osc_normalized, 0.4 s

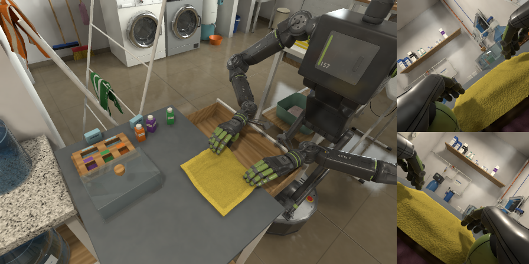R 533 -114 854, 67 15 -72, 71 16 69, 76, tips 15 1 124, 21 92 125, 4 92 125, -12 92 121, -28 94 108. L 532 48 856, 69 -15 -71, -69 16 -71, 76, tips 15 -1 124, 21 -92 125, 4 -92 125, -13 -93 122, -28 -94 107. Base. Camera 982 241 1495, -48 -53 -70, -78 62 6

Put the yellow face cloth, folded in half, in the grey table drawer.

[-0.036, -0.004, 0.055, 0.000, 0.000, 0.000, -0.58, 0.000, 0.000, 0.000, 0.000, 0.000, 0.000, 0.000, 0.000, 0.000, 0.000, 0.000, 0.000, 0.000, 0.000, 0.000, -0.034, 0.002, 0.060, 0.000, 0.000, 0.000, -0.58, 0.000, 0.000, 0.000, 0.000, 0.000, 0.000, 0.000, 0.000, 0.000, 0.000, 0.000, 0.000, 0.000, 0.000, 0.000, 0.000, 0.000, 0.000]
